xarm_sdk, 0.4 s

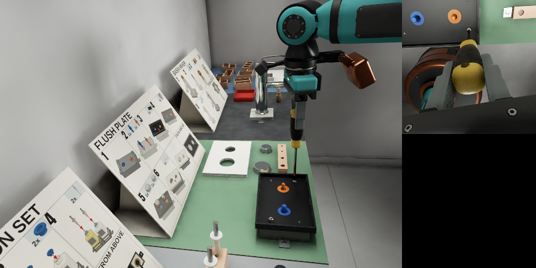R 478 -429 232, 0 1 -100, -18 -98 -1, 31. Camera 772 186 552, -8 -89 -45, -98 15 -10
arm.set_servo_cartesian([478.2, -428.7, 232.3, -179.5, -0.1, -10.5])
arm.set_gripper_position(240)

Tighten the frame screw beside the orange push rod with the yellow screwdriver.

arm.set_servo_cartesian([478.7, -428.5, 232.8, -179.9, -0.1, 48.6])
arm.set_gripper_position(177)
